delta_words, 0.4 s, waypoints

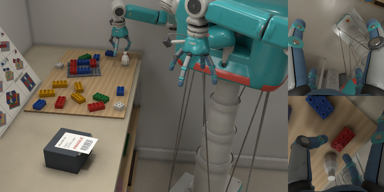R -97 664 1586, 4 99 15, 97 -1 -25, 44, tips 0 -29 123, 92 0 112, 0 28 123, -96 0 108. L 164 451 892, 0 100 0, -83 0 56, 126, tips 0 73 123, 73 0 123, 0 -73 123, -73 0 123. Base. Camera 1541, 2 51 86, 100 -4 0

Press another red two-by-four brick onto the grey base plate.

R right 22 down 8 away 14 cw 13 close 1t500500500i504500496m500500500r500500501 L right 0 B500500500
